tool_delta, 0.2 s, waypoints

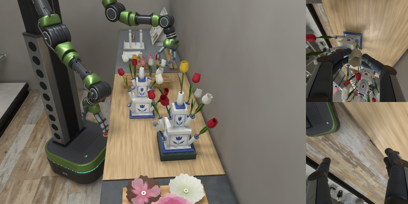R -278 783 924, -1 100 1, 85 1 -53, 126, tips 0 -75 146, 12 74 147, -12 74 147. L 80 615 1301, -33 88 -34, 94 33 -6, 25, tips 0 20 145, 12 -21 147, -12 -23 146. Base. Camera 873, 1 57 82, 100 -2 0

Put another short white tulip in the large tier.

R500500500500500500500t500500500 L499501513500500500486t500497499i500502499m500502500 B500500500
